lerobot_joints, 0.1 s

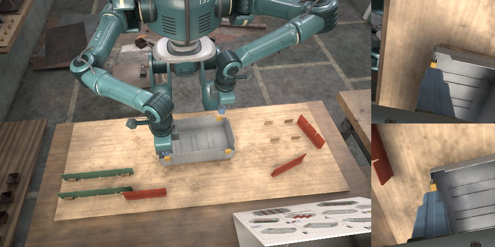R joints 82 21 -77 73 -100 98 -42, 550 -109 135, 0 -1 -100, -100 -3 0, 0. L joints 108 31 -111 112 -79 74 -12, 400 95 132, 0 0 -100, 100 3 0, 0. Torso joints 365. Base. Camera 979 -67 833, -60 3 -80, 9 100 -2
{"right_j1.pos": 82.2, "right_j2.pos": 21.2, "right_j3.pos": -76.6, "right_j4.pos": 72.8, "right_j5.pos": -100.4, "right_j6.pos": 98.1, "right_j7.pos": -41.7, "right_grip.pos": 0, "left_j1.pos": 107.8, "left_j2.pos": 31.0, "left_j3.pos": -110.7, "left_j4.pos": 111.8, "left_j5.pos": -79.4, "left_j6.pos": 74.1, "left_j7.pos": -11.6, "left_grip.pos": 0, "t1.pos": 365.5, "forward.pos": 0.0, "left.pos": 0.0, "turn_left.pos": 0.0}

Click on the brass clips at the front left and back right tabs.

{"right_j1.pos": 81.4, "right_j2.pos": 21.1, "right_j3.pos": -77.0, "right_j4.pos": 72.6, "right_j5.pos": -100.9, "right_j6.pos": 97.3, "right_j7.pos": -41.8, "right_grip.pos": 0, "left_j1.pos": 106.7, "left_j2.pos": 30.6, "left_j3.pos": -111.3, "left_j4.pos": 111.6, "left_j5.pos": -80.6, "left_j6.pos": 73.2, "left_j7.pos": -11.2, "left_grip.pos": 0, "t1.pos": 365.4, "forward.pos": 0.1, "left.pos": -0.1, "turn_left.pos": 0.0}
